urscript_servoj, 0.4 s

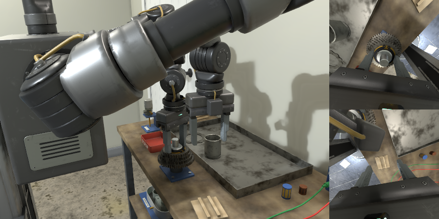R joints 118 23 -107 131 -69 16 119, 398 -150 172, 0 0 -100, 98 -20 0, 70. L joints 106 -4 -105 117 -69 8 141, 368 -8 96, 0 0 -100, -94 -35 0, 55. Torso joints 727. Base. Camera 57 -680 465, 36 87 -32, 92 -40 -5
servoj([2.0677, 0.3985, -1.8632, 2.2886, -1.1990, 0.2830, 2.0765]) # right
rq_move(93) # right
servoj([1.8570, -0.0666, -1.8259, 2.0474, -1.1986, 0.1339, 2.4549]) # left
rq_move(126) # left
set_torso([0.727])
set_base([0.000, 0.000, 0.0000])

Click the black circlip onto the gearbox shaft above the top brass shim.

servoj([2.0668, 0.3993, -1.8639, 2.2888, -1.1988, 0.2815, 2.0759]) # right
servoj([1.8596, -0.0635, -1.8234, 2.0490, -1.1992, 0.1340, 2.4537]) # left
rq_move(102) # left
set_base([0.000, 0.000, 0.0002])
